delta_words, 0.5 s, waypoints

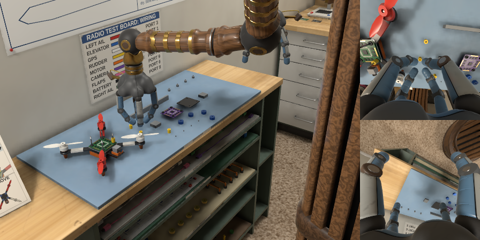R 324 537 1479, 0 100 0, -83 0 -55, 195, tips 0 -110 179, 109 0 179, 0 109 179, -109 0 179. L -167 663 1189, 0 100 0, -21 0 98, 22, tips 0 21 179, 21 0 179, 0 -21 179, -21 0 179. Base. Camera 1598, -2 49 87, 100 3 0

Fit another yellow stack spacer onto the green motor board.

R right 0 L right 1 down 33 near 1t500499500i499500500m500501500r501500500 B500500500
